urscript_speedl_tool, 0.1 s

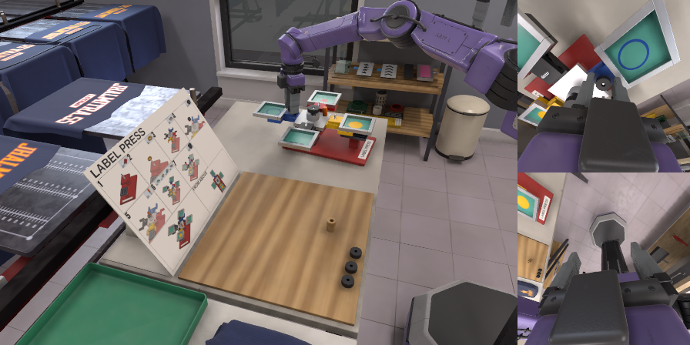R 616 303 1061, 0 100 0, 94 0 35, 94. L 89 574 1147, 0 100 0, -31 0 95, 35. Base. Camera 693, -2 59 81, 100 4 0

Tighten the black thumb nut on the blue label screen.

speedl(in_tool([0.000, 0.000, 0.000, 0.00, 0.00, 0.00]), a=5) # right
rq_move(0) # right
speedl(in_tool([-0.001, 0.001, -0.005, 0.02, 0.08, -2.22]), a=5) # left
rq_move(161) # left
set_base([0.000, 0.000, 0.00])
